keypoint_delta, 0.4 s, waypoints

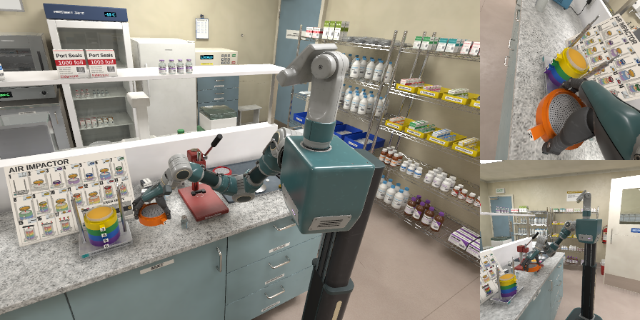R -278 651 817, 4 100 0, -100 4 4, 96, tips 14 -2 125, 30 110 119, 5 116 116, -20 111 116, -31 122 88. Base. Camera 789, 2 45 89, 100 -5 0

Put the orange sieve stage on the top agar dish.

R392455406481501472515498527t499512502i500497500m500496501r499495502l501500500 B500500500
